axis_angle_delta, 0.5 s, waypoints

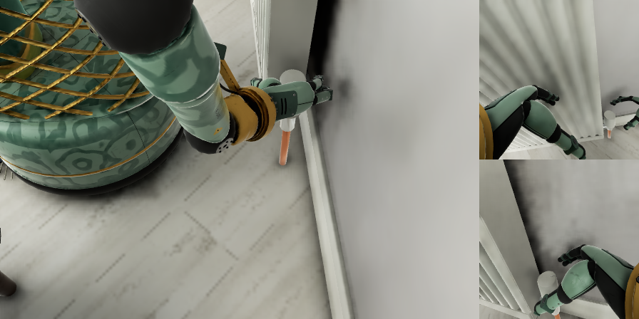R 374 -171 279, 6 79 -62, 100 -9 -1, 79, tips 13 -7 104, 18 84 105, 3 86 105. L 289 -15 483, 11 -36 -93, -93 -36 2, 81, tips 13 10 103, 18 -89 104, 3 -89 105. Camera 289 -577 766, 1 50 -86, 100 -6 -2

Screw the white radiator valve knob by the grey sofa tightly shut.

right position: 1.2 2.1 -3.5; rotation: 0.91 0.18 -0.38 0.1; gripper: 3.6; thumb: 0.0 2.3 0.0; index: 0.0 -2.2 0.0; middle: 0.0 -2.3 0.0
left position: 0.0 0.0 0.0
